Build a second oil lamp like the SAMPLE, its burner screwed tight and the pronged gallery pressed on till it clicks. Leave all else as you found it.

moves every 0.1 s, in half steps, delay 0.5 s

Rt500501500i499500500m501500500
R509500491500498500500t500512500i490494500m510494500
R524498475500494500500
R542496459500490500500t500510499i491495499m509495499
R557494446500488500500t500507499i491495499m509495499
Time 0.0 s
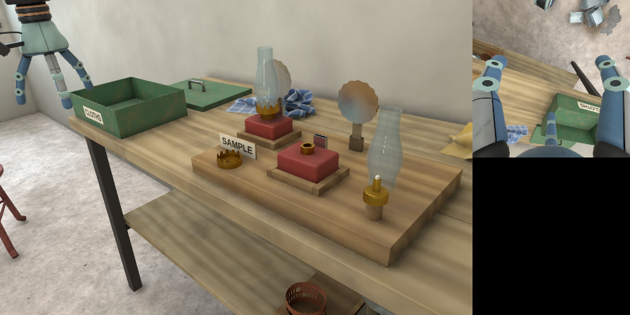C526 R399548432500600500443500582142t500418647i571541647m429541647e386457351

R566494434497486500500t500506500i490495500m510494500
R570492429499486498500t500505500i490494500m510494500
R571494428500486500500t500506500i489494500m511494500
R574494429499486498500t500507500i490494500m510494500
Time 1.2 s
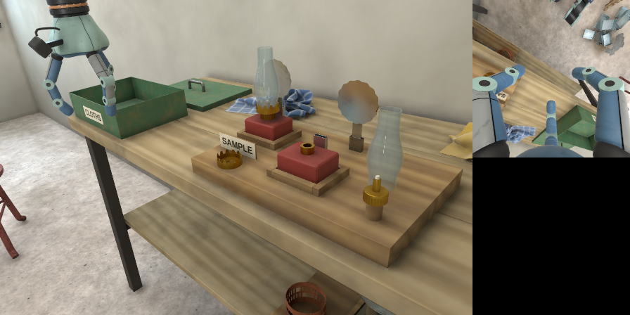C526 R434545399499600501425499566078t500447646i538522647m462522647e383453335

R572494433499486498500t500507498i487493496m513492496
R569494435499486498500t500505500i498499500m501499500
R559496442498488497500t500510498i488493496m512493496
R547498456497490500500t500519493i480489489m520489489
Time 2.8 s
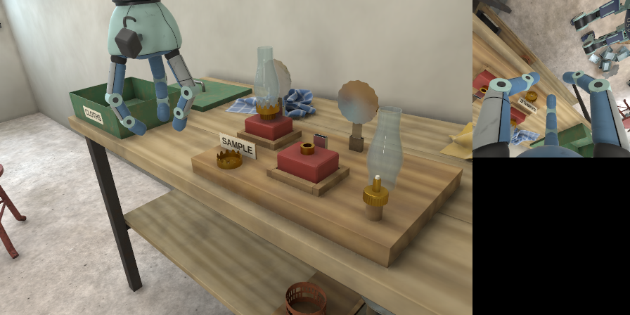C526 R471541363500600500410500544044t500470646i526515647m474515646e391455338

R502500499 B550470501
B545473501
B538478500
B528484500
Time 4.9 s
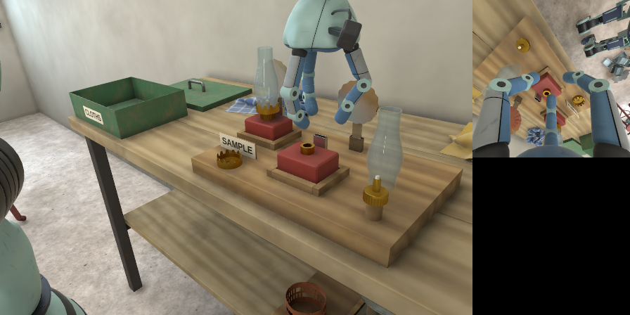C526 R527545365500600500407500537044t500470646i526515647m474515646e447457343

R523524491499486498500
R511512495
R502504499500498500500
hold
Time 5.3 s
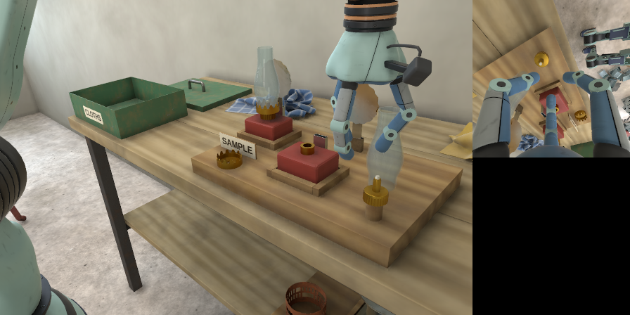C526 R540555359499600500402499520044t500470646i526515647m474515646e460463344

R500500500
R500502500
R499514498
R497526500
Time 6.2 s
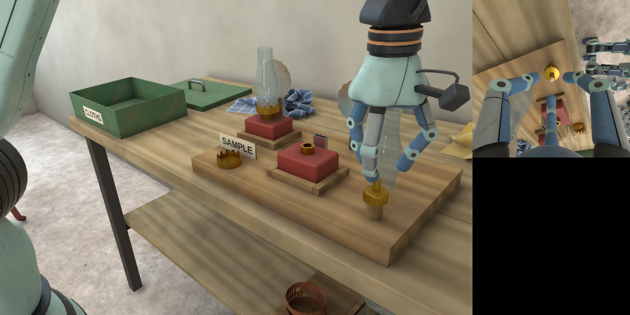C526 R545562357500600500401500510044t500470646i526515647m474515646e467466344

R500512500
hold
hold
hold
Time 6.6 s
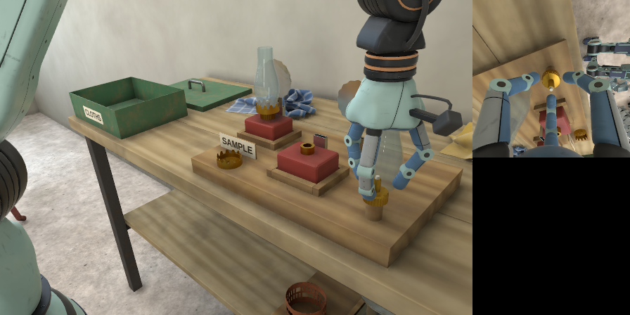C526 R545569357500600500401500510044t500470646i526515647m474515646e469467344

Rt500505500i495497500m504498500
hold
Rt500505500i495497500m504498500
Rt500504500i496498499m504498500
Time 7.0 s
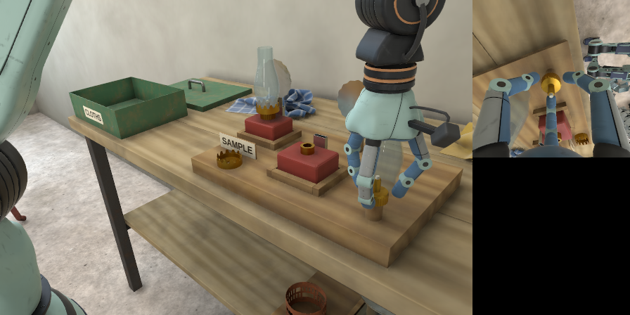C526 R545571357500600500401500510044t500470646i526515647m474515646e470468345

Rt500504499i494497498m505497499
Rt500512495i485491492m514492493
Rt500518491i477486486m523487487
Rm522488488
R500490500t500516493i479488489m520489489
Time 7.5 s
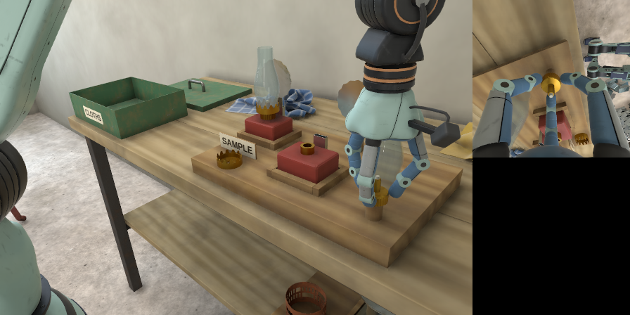C526 R545571357500600500401500510034t500475646i521512647m478513646e470468345

R500472500t500516493i479487488
R500452500m520489489
R500434500t500513494i483490490m516491491
R492430516500498500500t500505499i494497498m506497498
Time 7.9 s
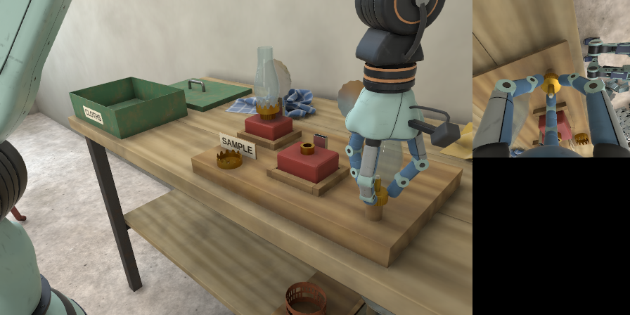C526 R545571357500600500401500510027t500478646i518511646m481511645e470468345

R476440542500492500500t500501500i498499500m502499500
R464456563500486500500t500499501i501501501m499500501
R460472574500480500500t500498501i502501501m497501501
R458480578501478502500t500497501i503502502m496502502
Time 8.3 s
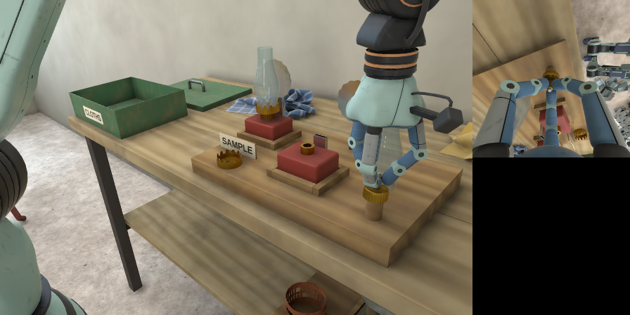C526 R545566357500600500401500510006t500487642i508504641m491505641e467467344

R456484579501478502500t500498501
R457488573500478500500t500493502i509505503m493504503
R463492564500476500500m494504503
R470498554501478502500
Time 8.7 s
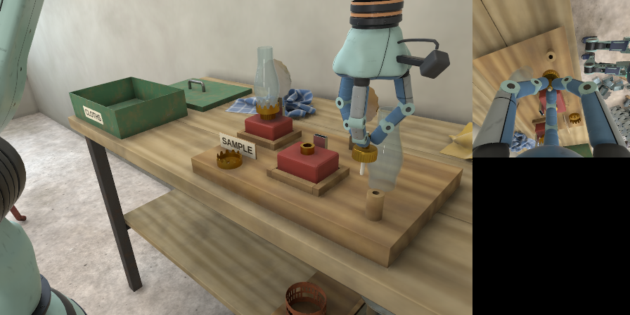C526 R541553365500600500400500505008t500486643i509505642m490506642e460463345

R479504540501484502500t500499501
R489504523501490502500i501501501
R496502508
hold
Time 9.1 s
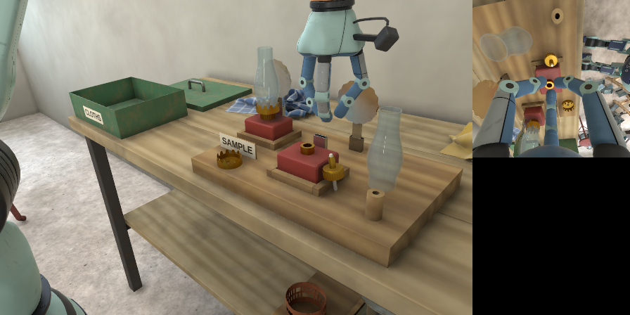C526 R531549381501600499401501488017t500482645i513507644m485508645e455461348

hold
hold
hold
R503504480500506500500t500498500i502501500m498501500
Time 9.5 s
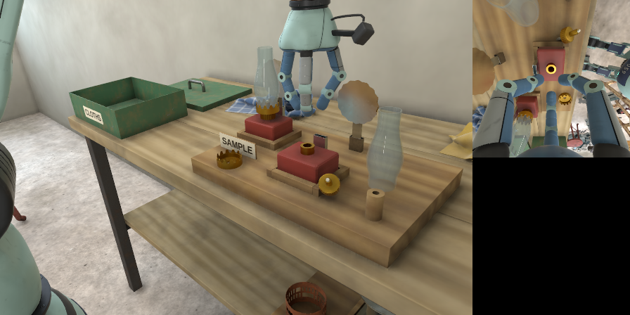C526 R526549390500600499403500475028t500478647i519511646m481511647e454461350

R508510457500512500500t500492500i507504500m493504500
R519516434500516500500
R529520422500520500500
R542522415500522500500
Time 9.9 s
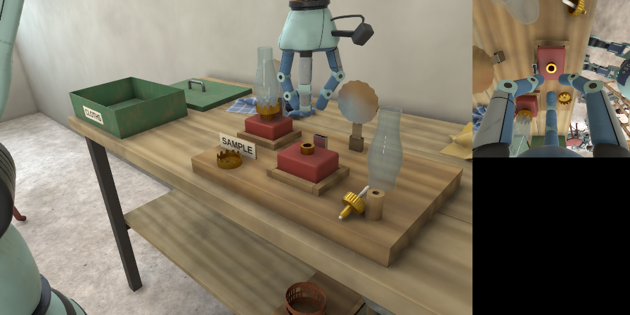C526 R526549390500600500403500475028t500478647i519511647m481511647e454461350

R554524414499522498500
R558524423499522498500
R552524435499522498500
R539522452499520498500
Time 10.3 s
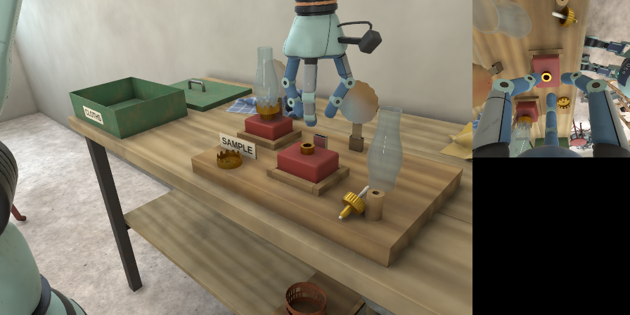C526 R528551382500600500402500482040t500472647i524514647m476514647e454460348

R525520470500516500500
R512512486
hold
hold
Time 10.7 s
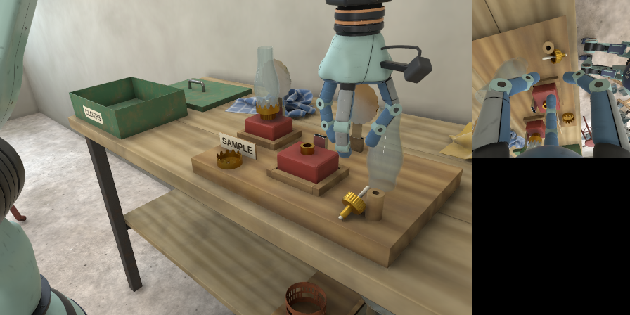C526 R539556364500600501400500499044t500470647i526515647m474515647e460463345

hold
hold
B500501500
B499505500
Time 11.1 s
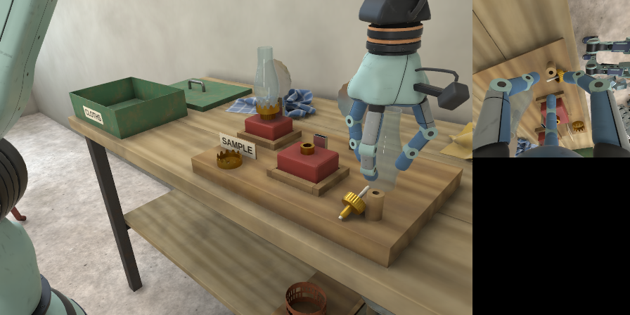C526 R545560357500600501401500510044t500470647i526515647m474515647e466466344

B499513500
B499521500
B499525499
B499525499
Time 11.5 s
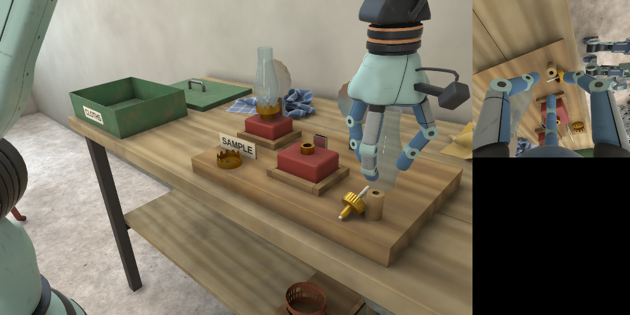C526 R545560357500600501401500510044t500470647i526515647m474515647e466465344

B500521500
B500513500
hold
hold
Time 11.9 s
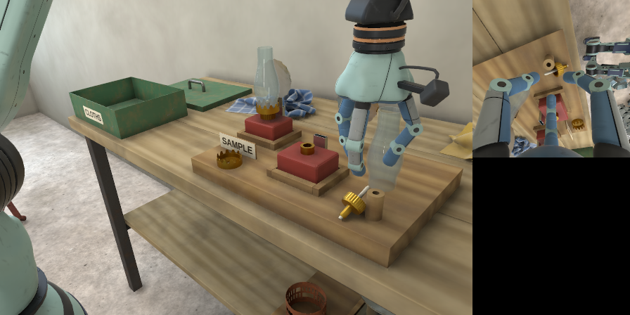C526 R541560362500600501401500510044t500470647i526515647m474515647e462465348

hold
hold
hold
hold
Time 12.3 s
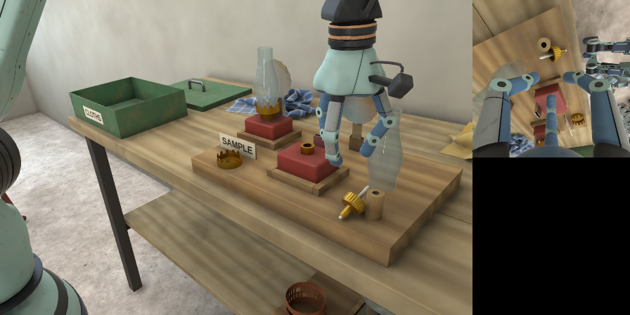C526 R536560368500600500401500510044t500470647i526515647m474515647e457465355

R499500498502524496500t500497500i503501500m497502500
R498500497507552492500t500494500i505503500m495503500
R496500495515576489500
R495500494521594487500
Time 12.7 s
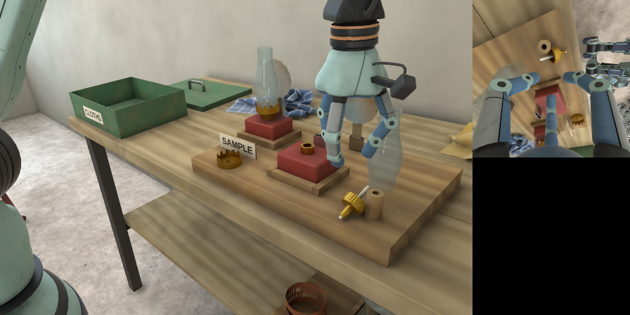C526 R537560367500600501401500510044t500470647i526515647m474515647e457465355

R496498491526602491500
R496498491529604496500
R495500489533602498500
R495502489537600503500
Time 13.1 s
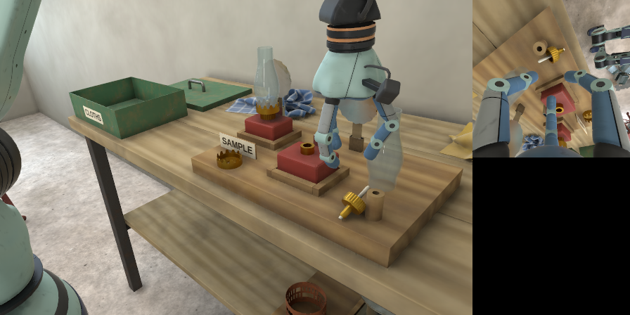C526 R537560367504600504407503536052t500466647i529517647m471517647e455464354

R493502488542598507500
R495500489544596510500
R495502489548594515500
R495502489550594518500
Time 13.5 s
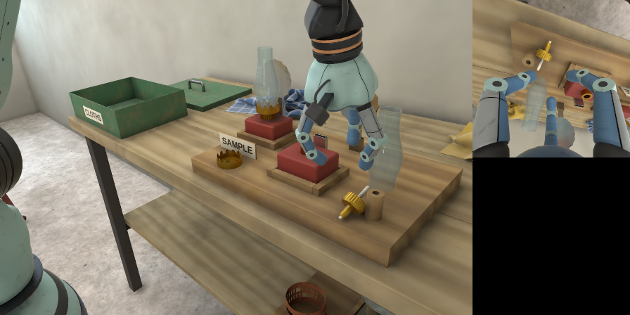C526 R536560366518597516459493591056t500464647i531518647m469518647e449461352

R495504486553592521500
R493504488555588524500
R493504488556584526500
R495506489559584526500
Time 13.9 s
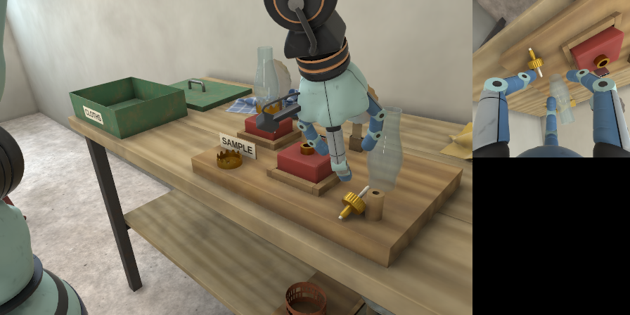C526 R535560363530590531539459582056t500464647i531518647m469518647e443458349

R496508488561582530500
R496508488564578533500
R495508489566576533500
R495510489568572532500
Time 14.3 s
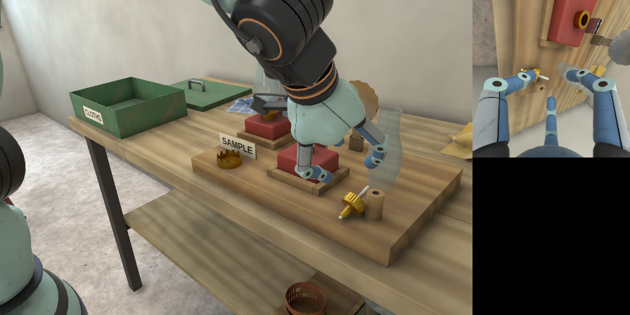C526 R534561361539583541581448527056t500464647i531518647m469518647e442457348

R496512491568568532500
R497514492570566535500
R497514492572564534500
R498516494574562533500
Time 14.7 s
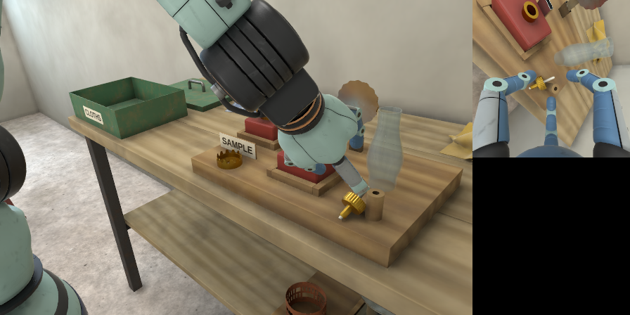C526 R533562359549571551585475453056t500464647i531518647m469518647e443458346

R499516496576558533500
R499516498578554532500
R500518500580550531500
R500518500580546528500
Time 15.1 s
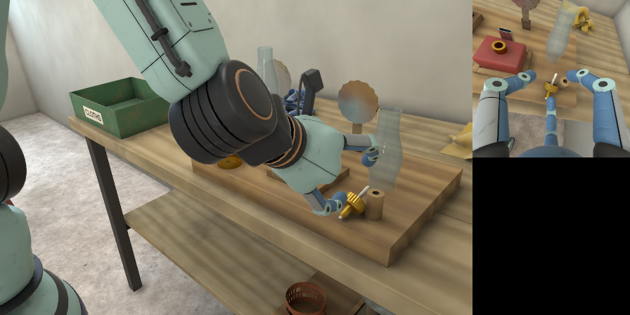C526 R533564357561557556549529418056t500464647i531518647m469518647e447459344

R500514500568538522500
R500510500549526516500
R498506501526514508500
R500502503510504503500
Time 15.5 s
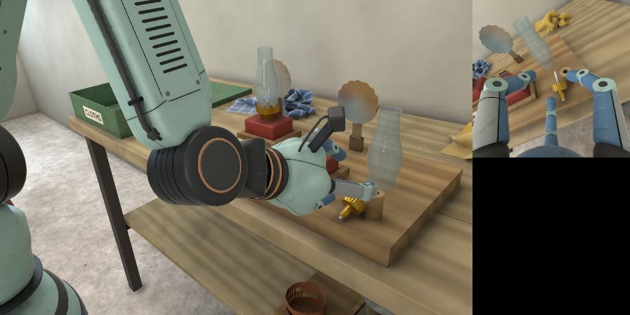C526 R533567356573541555501580440056t500464647i531518647m469518647e455463341

hold
R500500500
R500502500
R507508502
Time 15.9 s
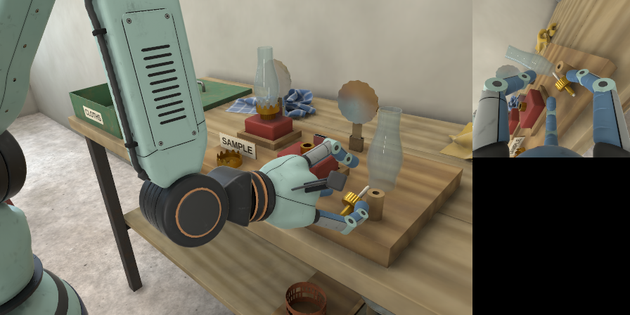C526 R533570356581529552477596483056t500464647i531518647m469518647e464468340

R512516506499500498500
R514520509
R517518510
R513512508
R509508506
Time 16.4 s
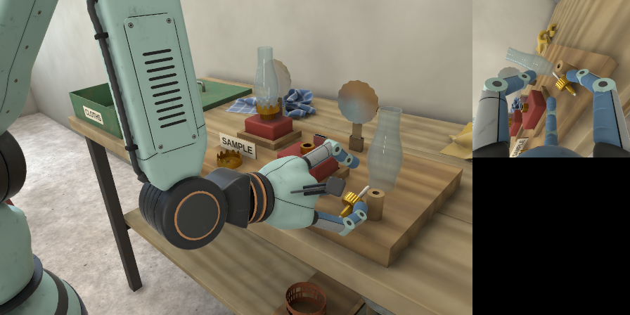C526 R533570356581528551476596485056t500464647i531518647m469518647e466469340

hold
hold
hold
R500500500t500512500i489494500m510494500
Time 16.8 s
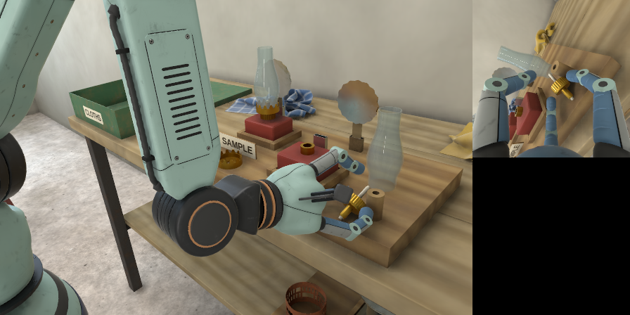C526 R536574358581528551477596485056t500464647i531518647m469518647e469472340

Rt500506499i493496498m507496498
Rt500504500i497498500m503498500
Rt500505500i500500499m502499500
Rt500507499i492495498m507496498
Rt500506498
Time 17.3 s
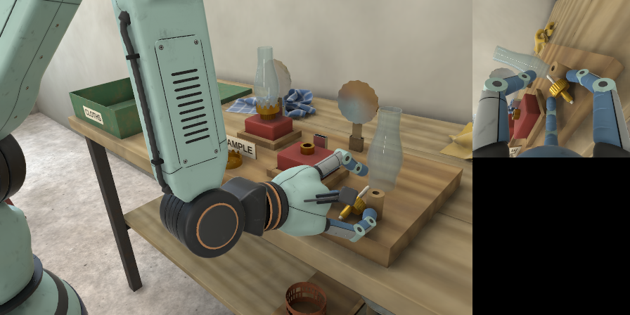C526 R537575359581528551477596485056t500464647i531518647m469518647e470473340

hold
Rt500500499
hold
hold
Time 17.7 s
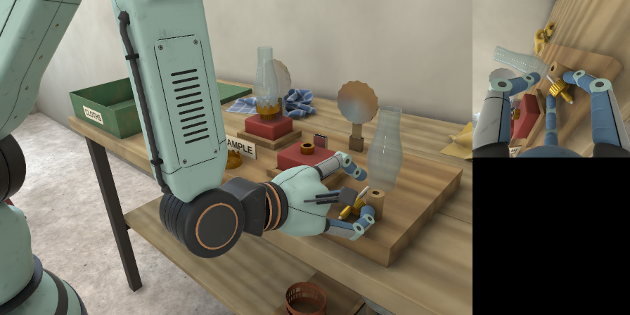C526 R537575359581528551477596485043t500472647i527516647m475515647e470473340

hold
Ri494497498
hold
hold
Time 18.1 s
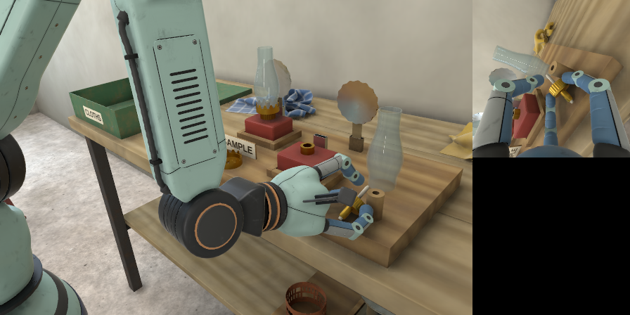C526 R537575358581528551477596485034t500478645i525514646m478511645e470473340

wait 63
R498496501
R496492501
R496486501t500502500i493497498m506498498
R496482501t500503500i492497498m507497498
R496478501t500503499i492497497m508497497
R497478502t500503499i491497497m509497497
R498484501t500503499i490496496m510497496
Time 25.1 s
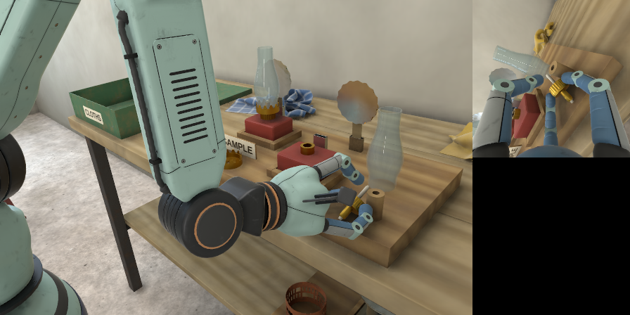C526 R537574359581528551477596485033t500477645i523512646m478511645e470472341

Rt500503499i489496496m511496496
Rt500503499i488496496m512496496
Rt500503499i487496495m513496495
Rt500503499i486496495m514496494
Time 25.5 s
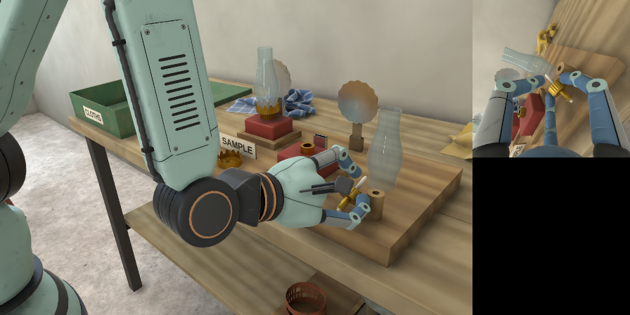C526 R536570359581528551477596485030t500480644i522511645m478510645e465469341

Ri486496494m515495493
Rt500502499i485496494m516495493
Rt500491504i500504502m501504502
Ri500505503
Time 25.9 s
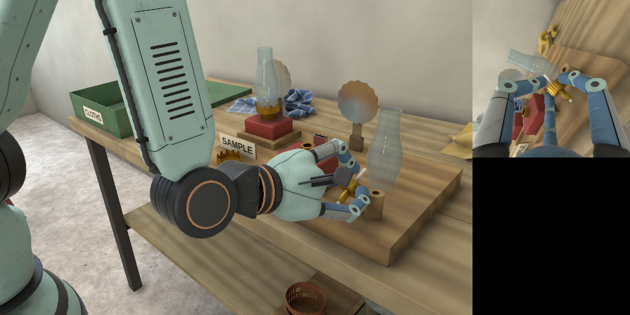C526 R536569359581528551477596485026t500484643i522508645m479508645e464468342

Ri500506503m501505503
Rt500497501i498505501m503504501
Ri498502500m501501500
Ri499500499m501499499
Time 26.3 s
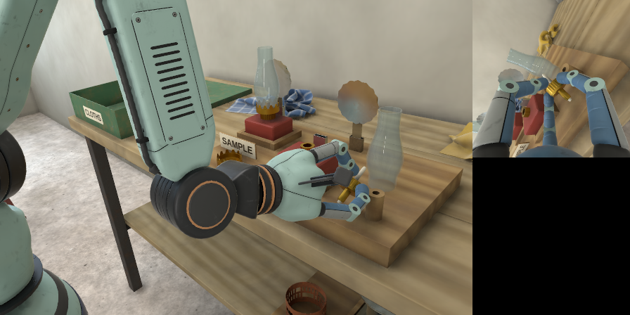C526 R536569359581528551477596485023t500486642i521506644m479507645e464468342

Rm500498499
R500502500t500490500i509504499m491504499
R502506499494504499500
R502510499492506499500t500492500
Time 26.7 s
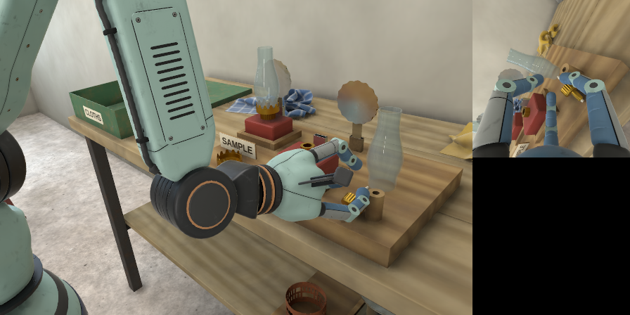C526 R536569359581528551477596485032t500477646i521513648m480514648e464468342

R502512499494506499500
R502516499497504500500
R503518500
R504518502
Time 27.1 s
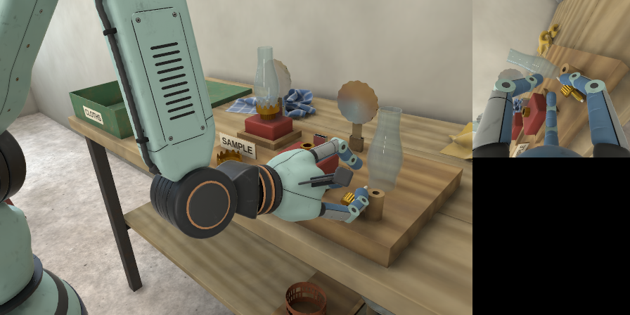C526 R536569359581528551477596484040t500472646i524514647m476514647e464469342

R504516502
R504512502
R503506500
hold
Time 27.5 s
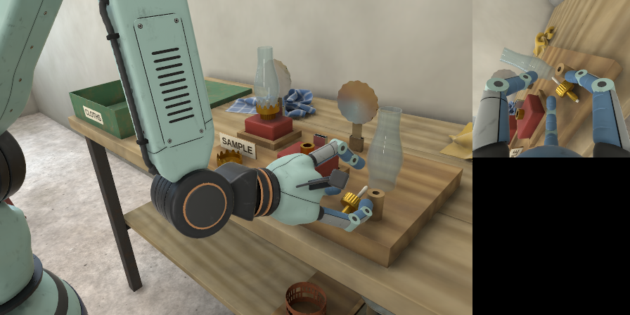C526 R536572358583529547477596482051t500467646i529517646m471517646e467470343

hold
Rt500507500i495497500m505497500
Rt500508500i496497501m504497501
Rt500507500i496497501m504497501
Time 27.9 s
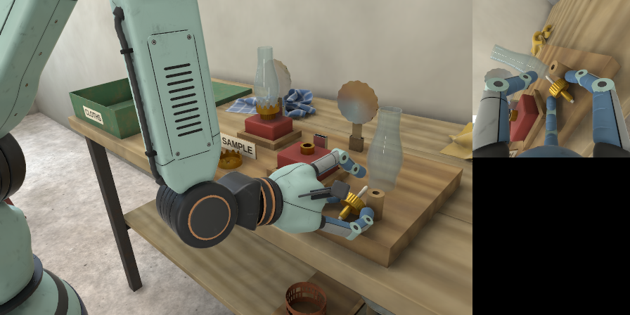C526 R537575359583529547477596481051t500467646i529517646m471517646e469472342

Ri495497500m505497500
Ri494497499m505497499
Ri493497499
Ri493497499m506497499
Ri493497499m507498499
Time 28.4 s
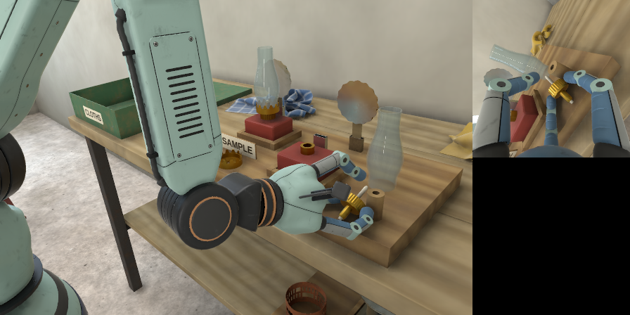C526 R537575359583529547477596481043t500472646i526515647m474515647e470473342

Ri492497498m507499499
Ri490496497m508499499
Rm509500498
Rm510500497
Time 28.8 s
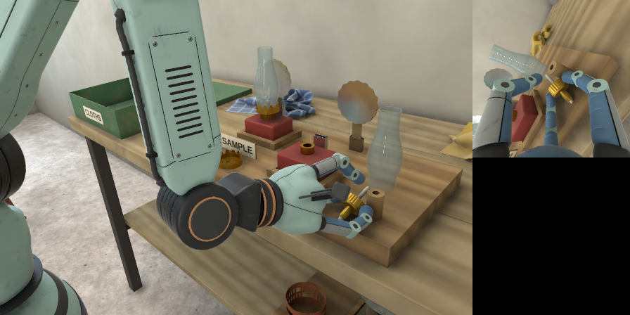C526 R537575359583529547477595482037t500475646i525514648m477512647e469472342

Ri489497496m511501496
Rm510502496
Ri489498497
hold
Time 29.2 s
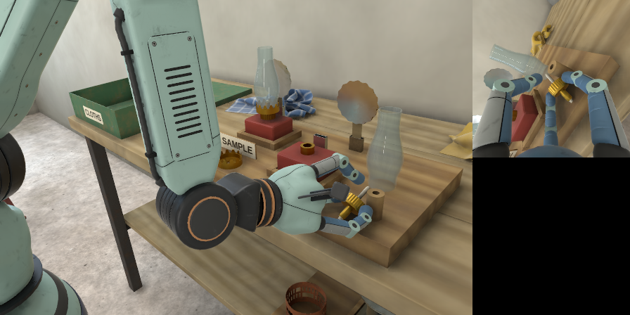C526 R537575359583529547477595481036t500475646i525514648m479511647e469472342

R501498502m510500496
R498496501m510499496
R497488502i489498496m509498497
R496480501m508497498
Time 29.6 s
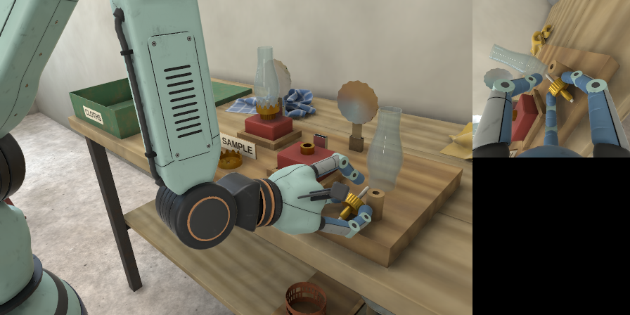C526 R537575359583529547477595482035t500475646i524514648m480512647e469472342

R496478501m506496499
R498476504
R500482503
hold
